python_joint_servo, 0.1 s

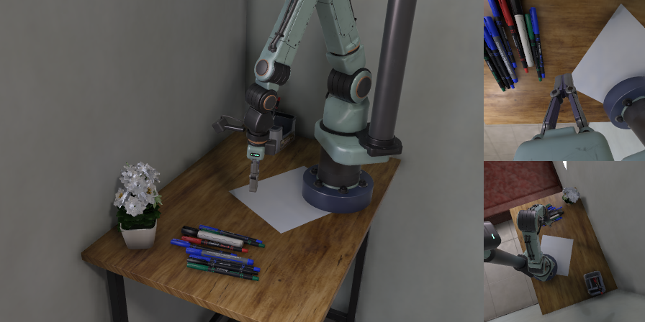R joints -27 20 3 137 7 24 47, 235 99 115, 2 -10 -99, -35 -93 9, 0. Camera 463 1002 661, -19 -86 -47, -98 21 2
arm.servo_j([-0.463, 0.352, 0.046, 2.394, 0.126, 0.421, 0.813])
arm.gripper.move(0.000)

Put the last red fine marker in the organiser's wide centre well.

arm.servo_j([-0.544, 0.430, 0.100, 2.341, 0.170, 0.363, 0.983])
arm.gripper.move(0.013)
